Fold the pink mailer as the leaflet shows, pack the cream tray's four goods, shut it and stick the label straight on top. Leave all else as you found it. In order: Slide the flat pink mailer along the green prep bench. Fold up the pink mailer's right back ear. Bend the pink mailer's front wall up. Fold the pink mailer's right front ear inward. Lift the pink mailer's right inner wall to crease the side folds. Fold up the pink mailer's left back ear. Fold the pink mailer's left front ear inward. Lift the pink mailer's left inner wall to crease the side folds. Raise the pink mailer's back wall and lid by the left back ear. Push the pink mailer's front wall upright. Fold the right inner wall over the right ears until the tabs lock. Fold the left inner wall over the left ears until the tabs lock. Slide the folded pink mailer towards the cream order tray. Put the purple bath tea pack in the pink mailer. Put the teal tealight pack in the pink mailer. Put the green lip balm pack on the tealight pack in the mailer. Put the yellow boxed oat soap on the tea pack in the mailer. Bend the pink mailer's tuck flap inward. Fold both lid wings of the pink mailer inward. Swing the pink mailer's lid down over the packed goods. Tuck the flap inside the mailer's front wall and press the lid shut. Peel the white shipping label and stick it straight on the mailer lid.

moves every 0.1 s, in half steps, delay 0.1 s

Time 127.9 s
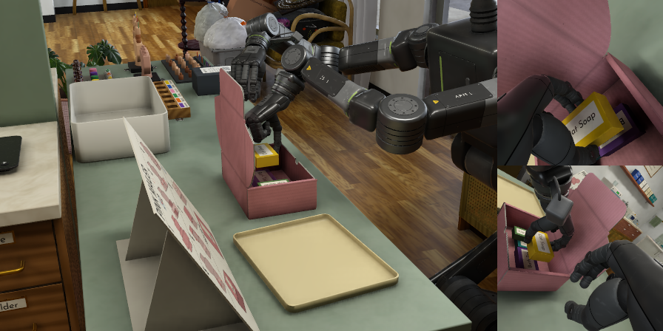C522 R500611640490593464475462411025t515527624i524566626m506567625r490540567l479539559e557612726 L506633595506598479596500529049t515485624i523420626m506421625r490457556l478458551e577601553

L503526500
L504512499
L503504500
hold
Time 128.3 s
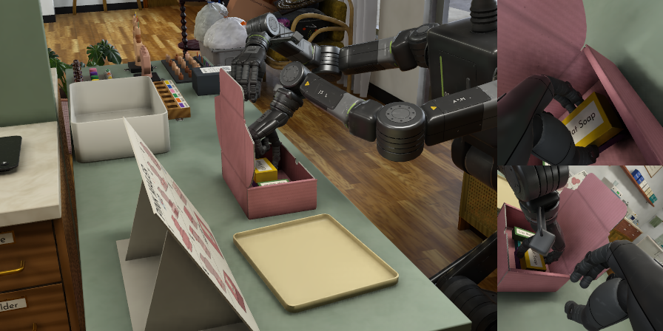C522 R500611639490593464476462411025t515527624i524566626m506567625r490540567l479539559e557612726 L506641597506598479596500529049t515485624i523420626m506421625r490457556l478458551e578605554

hold
R500492497500504500500 Lt500489498i500505499
R490458484500516500500 Lt500495500i500502500m500503500
R481422469501530499500 L501494499t500501500i500499500m500499500
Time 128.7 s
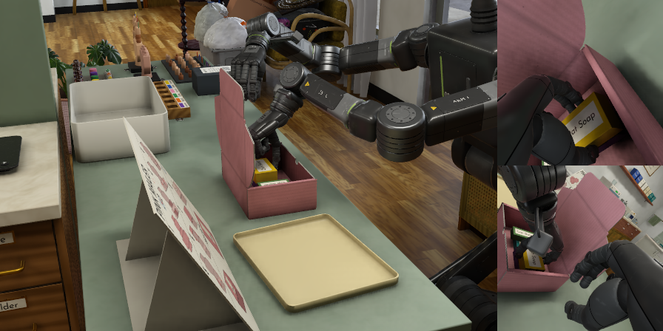C522 R499608639489593464471462412025t515527624i524566626m506567625r490540567l479539559e556610725 L505641597506598479596500529049t515485624i523420625m506421625r490457556l478458551e578605554

R477404456501538499500 L501484499
R478412452501540499500 L504470499t500501500i500498500m500498500
R481420449501540501500 L513446499t500502500i500498500m500498500
R482430445501540501500 L524430496500500503500t500503500i500497500m500497500
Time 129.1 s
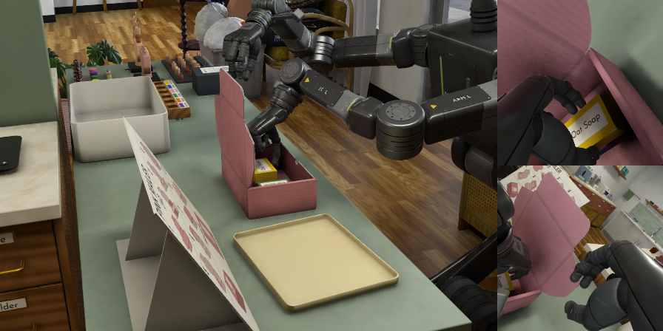C522 R494592631482593469450464421025t515527624i524566626m506567625r490540567l479539559e550603719 L506638597506598479596500529053t515487625i523418626m506419625r490457556l478458551e577604554

R485444442500540500500 L531436486500506514500t500506500i500495500m500495500r500502503l500501503
R487456435500540500500 L536452474502510525500i500496500r500502506
R488468428500540500500 L539466451504514533500r500502506l501503504e540508409
R490476418503540500500 L541470433502514534500r500500503l501501505e552510396
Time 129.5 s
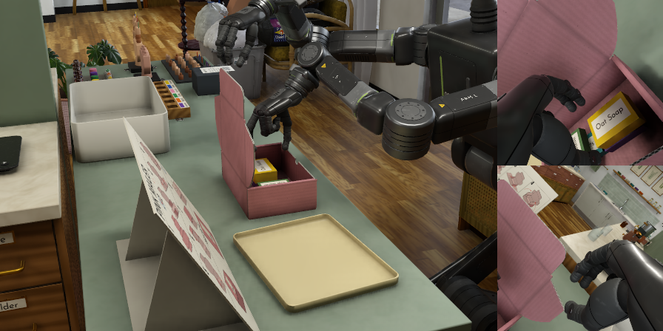C522 R490581619474593476430464438025t515527624i524566626m506567625r490540567l479539559e544593705 L511626593493598480596512524063t515492625i524414626m506414625r490460560l478460554e579601546

R491480411503540500500 L541472419502514534500r500500502l501501504e567514391
R493482407500540500500 L540476409504514533500r500500502e582520389
R493486412500540500500 L537480397504514533500l500500502e602520390
R497492422501538501500 L535482393502514534500r500500502e618520394
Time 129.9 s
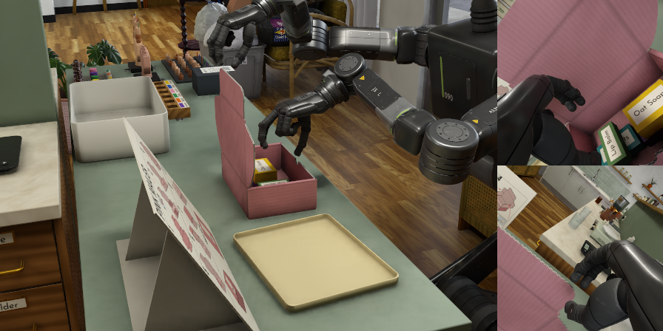C522 R487578601469594485415466460025t515527624i524566626m506567625r490540567l479539559e541584685 L518621576467593484592535515064t515493625i524413626m506414625r490460564l479461558e593604523

R501504438501524501500 L531486394502514534500r500500502e627518407
R505520453 L524490399502514534500e631516423
R508538468 L517492405502514534500e627512441
R510548476 L508496414502514534500e615510458
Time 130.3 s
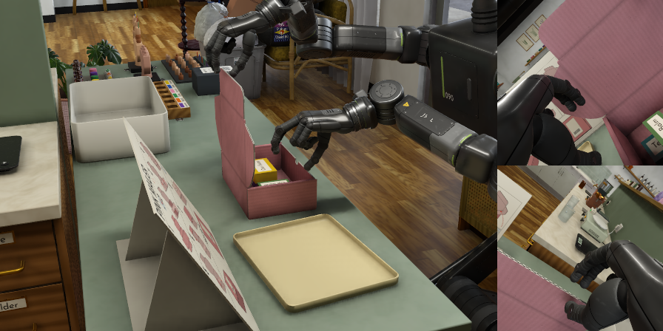C522 R487580588467594491410466473025t515527624i524566626m506567625r490540567l479539559e542580669 L523618554444582490582557507064t515493625i524413626m506414625r490460566l478461560e619607504

R507534487 L495500424504514535500e592514474
R506512497 L481502432504514535500
L464506437502516534500
L447506440501516535500
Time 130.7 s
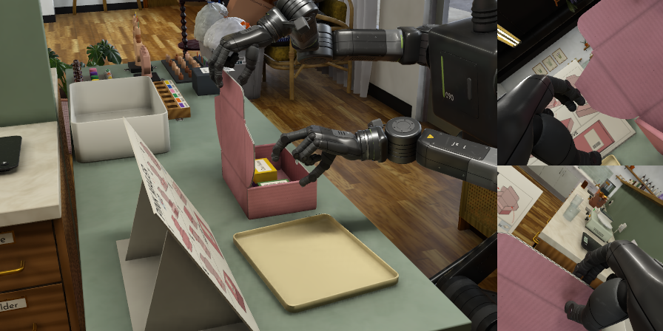C522 R489586585467594490410466472025t515527624i524566626m506567625r490540567l479539559e542584667 L519618536423563500563577500064t515493625i524413626m506414625r490460566l478461560e640612498

L433510445502514537500
R500498503 L430514451504514533500
L455514468503508520500
hold
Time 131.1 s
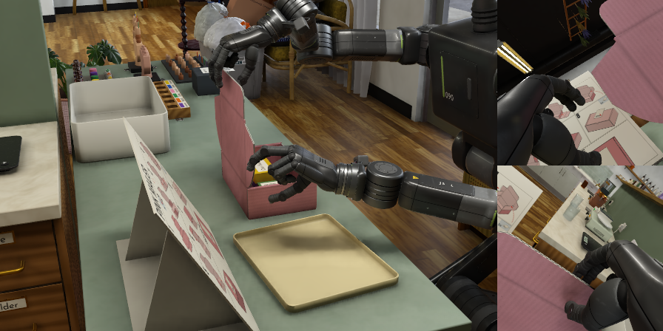C522 R488586585467594490410466472025t515527624i524566626m506567625r490540567l479539559e542584667 L506620526412547508547588496064t515493625i524413626m506414625r490460566l478461560e636627505

L501494501
hold
hold
hold
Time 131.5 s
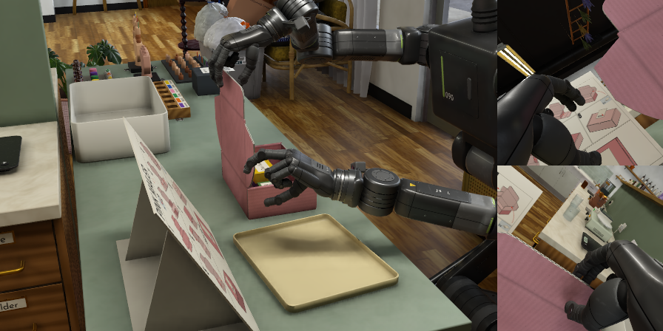C522 R489586585467594490410466472025t515527624i524566626m506567625r490540567l479539559e542584667 L506620526411545508545589496064t515493625i524413626m506414625r490460566l478461560e635632508

hold
L500496506
hold
hold
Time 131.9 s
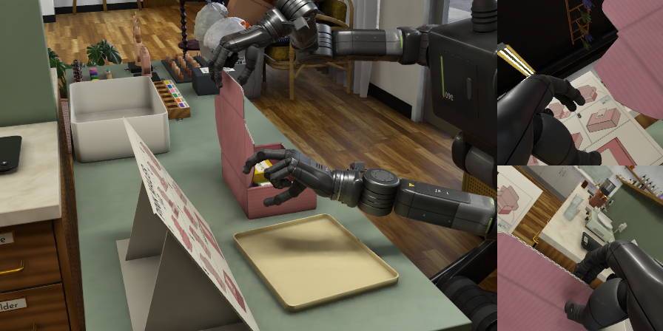C522 R489586585467594490410466472025t515527624i524566626m506567625r490540567l479539559e542584667 L505620526411545508545589496064t515493625i524413626m506414625r490460566l478461560e635632508

hold
Rt500505500i500494500m500495500
R501498504499500501500
R501500504499500504500i500494500m500495500
R503500503499500504500t500504500i500493500m500495500
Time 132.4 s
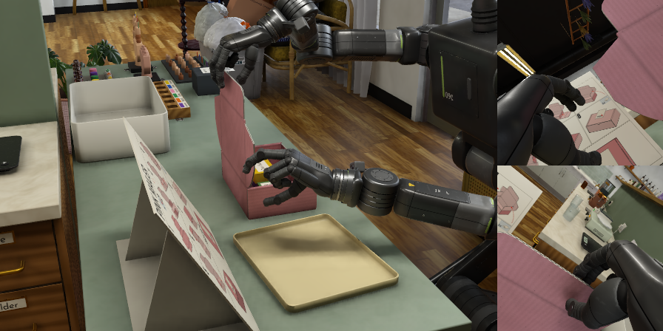C522 R489586585466594490410465473016t515531624i524561626m506562625r490540567l479539559e542584667 L505620526411545508545589496064t515493625i524413626m506414625r490460566l478461560e635632508

Rt500504500i500494500m500495500
R504498504499500504500t500504500i499493499m500495500
R508498506494500517500t500504500i499494499m500495500
R515500507491500531500t500504500m500495500
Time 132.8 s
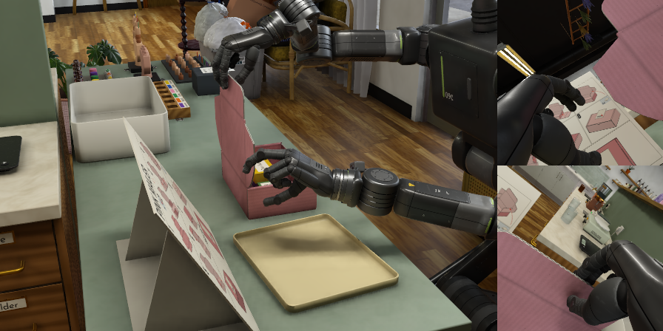C522 R489586585461591488413459473004t515535624i524553625m506556626r490540567l479539559e542586670 L505620526411545508545589496064t515493625i524413626m506414625r490460566l478461560e635632508

R523504509488500537500t500501500i501500500m500495500e494528537
R525506509488500537500t500504499i499498499m500499499
R525510509490500535500t501508497i499495498m500498498r500500497l500500498
R524514510490500535500t501512496i498492497m500497497
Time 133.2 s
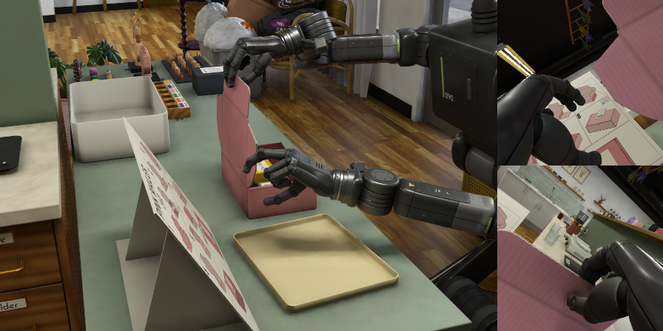C522 R492587587441579482425438477003t515536625i524554626m506553625r490540566l479539559e541590675 L505620526411545508545589496064t515493625i524413626m506414625r490460566l478461560e635632508

R523520509490500538500t501511496r500500497l501500497
R521524507490500538500t501510497r500500497
R518530507488500537500r500500497l501501498e504540518
R514536506488500537500r500500497l500500498
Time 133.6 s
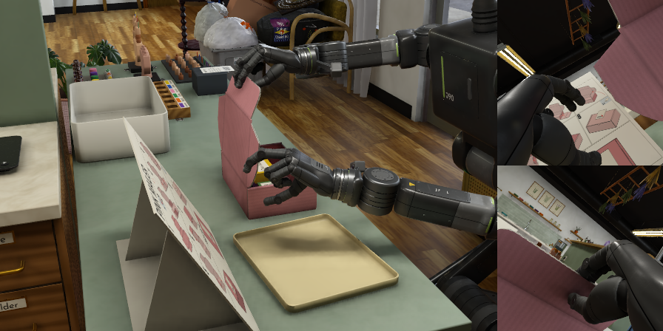C522 R497588588422558476444419483001t515538624i524554626m506553625r490540563l479539556e541598680 L505620526411545508545589496064t515493625i524413626m506414625r490460566l478461560e634632508

R510540504491500537500
R507544504491500537500t501505498m499494497r500501497l500500498
R503550503491500537500
R500552503491500534500i497490496r500501497l501501498e511540500
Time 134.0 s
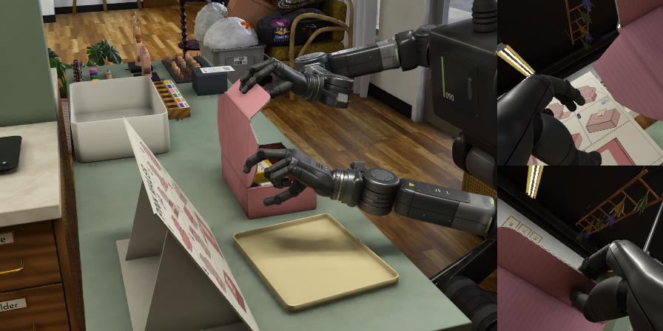C522 R499593589410533472468406491000t515543622i525555626m506556625r490540559l478540554e542607683 L505620526411545508545589496064t515493625i524413626m506414625r490460566l478461560e634632508

R497538500495500521500r500501498l500501498
R497518500t501504499
Rr500501499l500501499
Ri498490497r500501499
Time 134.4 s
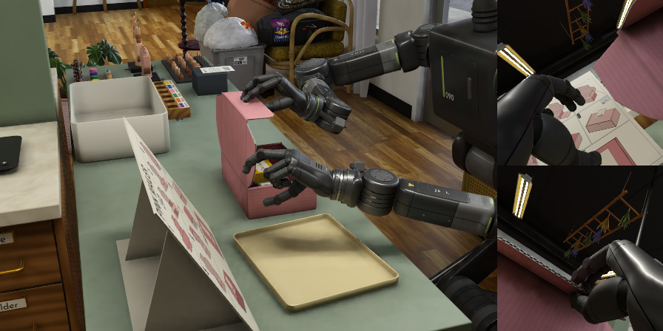C522 R499598588406520471481402494000t515539623i524554626m506554625r490541557l478541552e544612684 L505620526411545508545589496064t515493625i524413626m506414625r490460566l478461560e634632508

L501496501
R499508501500502500500t501503499i499495498m500497499
R503514503499502504500t500501500i500501500m500501500r500499500
R503524503t500499500
